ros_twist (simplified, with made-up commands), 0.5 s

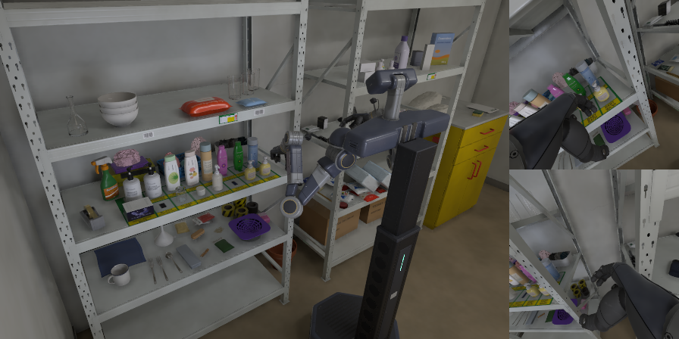R 400 -149 259, 18 76 -62, 97 -23 0, 64, tips 15 7 124, 24 86 125, 6 86 125, -10 40 66, -22 39 60. L 393 280 161, 9 -11 -99, -99 5 -9, 65, tips 15 -7 124, 23 -86 125, 6 -87 125, -10 -40 66, -21 -39 60. Base. Camera -831 1212 942, 75 -47 -47, -53 -85 0

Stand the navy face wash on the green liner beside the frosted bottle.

right_twist: {linear: {x: 0.000, y: -0.001, z: 0.000}, angular: {x: 0.00, y: 0.00, z: 0.00}}
right_gripper: {position: 0.064}
right_thumb: {thumb_x: 0.000, thumb_y: 0.000, thumb_z: 0.000}
right_index: {index_x: 0.000, index_y: 0.000, index_z: 0.000}
right_middle: {middle_x: 0.000, middle_y: 0.000, middle_z: 0.000}
right_ring: {ring_x: 0.000, ring_y: 0.000, ring_z: 0.000}
right_little: {little_x: 0.000, little_y: 0.000, little_z: 0.000}
left_twist: {linear: {x: 0.000, y: -0.001, z: 0.000}, angular: {x: 0.00, y: 0.00, z: 0.00}}
left_gripper: {position: 0.065}
left_thumb: {thumb_x: 0.000, thumb_y: 0.000, thumb_z: 0.000}
left_index: {index_x: 0.000, index_y: 0.000, index_z: 0.000}
left_middle: {middle_x: 0.000, middle_y: 0.000, middle_z: 0.000}
left_ring: {ring_x: 0.000, ring_y: 0.000, ring_z: 0.000}
left_little: {little_x: 0.000, little_y: 0.000, little_z: 0.000}
cmd_vel: {linear: {x: 0.000, y: -0.314}, angular: {z: 0.004}}
